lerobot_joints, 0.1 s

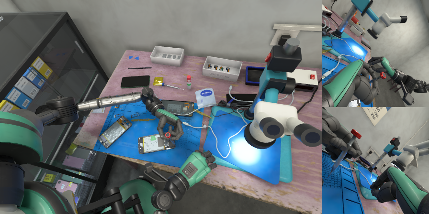R joints 24 21 -61 106 -42 -53 67, 495 46 50, 61 10 -79, 76 24 61, 0, tips 13 40 123, 21 48 125, 4 50 125, -12 51 122, -28 53 109. L joints 18 46 -27 84 133 -69 -14, 412 143 94, -52 -84 -15, -85 52 2, 0, tips 17 -38 106, 19 -54 107, 7 -45 63, -10 -43 56, -22 -41 51. Torso joints 246. Camera 362 -77 694, 13 52 -84, 88 -45 -15
{"right_j1.pos": 23.7, "right_j2.pos": 20.6, "right_j3.pos": -61.2, "right_j4.pos": 105.8, "right_j5.pos": -41.8, "right_j6.pos": -53.1, "right_j7.pos": 66.8, "right_grip.pos": 0, "right_thumb_x.pos": 13.1, "right_thumb_y.pos": 39.7, "right_thumb_z.pos": 123.1, "right_index_x.pos": 21.3, "right_index_y.pos": 48.3, "right_index_z.pos": 124.9, "right_middle_x.pos": 4.2, "right_middle_y.pos": 49.6, "right_middle_z.pos": 125.0, "right_ring_x.pos": -12.3, "right_ring_y.pos": 51.0, "right_ring_z.pos": 121.8, "right_little_x.pos": -27.8, "right_little_y.pos": 52.8, "right_little_z.pos": 109.2, "left_j1.pos": 18.2, "left_j2.pos": 45.5, "left_j3.pos": -26.7, "left_j4.pos": 84.1, "left_j5.pos": 133.4, "left_j6.pos": -69.2, "left_j7.pos": -14.4, "left_grip.pos": 0, "left_thumb_x.pos": 16.5, "left_thumb_y.pos": -38.0, "left_thumb_z.pos": 105.7, "left_index_x.pos": 18.9, "left_index_y.pos": -54.3, "left_index_z.pos": 107.3, "left_middle_x.pos": 6.8, "left_middle_y.pos": -45.3, "left_middle_z.pos": 62.8, "left_ring_x.pos": -10.4, "left_ring_y.pos": -43.0, "left_ring_z.pos": 56.3, "left_little_x.pos": -21.8, "left_little_y.pos": -41.3, "left_little_z.pos": 51.1, "t1.pos": 245.8}

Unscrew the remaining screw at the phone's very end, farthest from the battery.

{"right_j1.pos": 23.7, "right_j2.pos": 20.6, "right_j3.pos": -61.2, "right_j4.pos": 105.8, "right_j5.pos": -41.8, "right_j6.pos": -53.1, "right_j7.pos": 66.8, "right_grip.pos": 0, "right_thumb_x.pos": 14.7, "right_thumb_y.pos": 42.4, "right_thumb_z.pos": 122.7, "right_index_x.pos": 22.0, "right_index_y.pos": 51.3, "right_index_z.pos": 124.9, "right_middle_x.pos": 4.3, "right_middle_y.pos": 49.6, "right_middle_z.pos": 124.6, "right_ring_x.pos": -12.3, "right_ring_y.pos": 50.9, "right_ring_z.pos": 121.8, "right_little_x.pos": -27.7, "right_little_y.pos": 53.4, "right_little_z.pos": 109.2, "left_j1.pos": 26.4, "left_j2.pos": 42.2, "left_j3.pos": -30.9, "left_j4.pos": 76.2, "left_j5.pos": 131.2, "left_j6.pos": -80.0, "left_j7.pos": -14.9, "left_grip.pos": 0, "left_thumb_x.pos": 19.7, "left_thumb_y.pos": -53.1, "left_thumb_z.pos": 97.4, "left_index_x.pos": 22.0, "left_index_y.pos": -39.5, "left_index_z.pos": 96.3, "left_middle_x.pos": 6.8, "left_middle_y.pos": -44.9, "left_middle_z.pos": 63.2, "left_ring_x.pos": -10.6, "left_ring_y.pos": -42.6, "left_ring_z.pos": 56.3, "left_little_x.pos": -21.2, "left_little_y.pos": -41.0, "left_little_z.pos": 51.7, "t1.pos": 245.8}
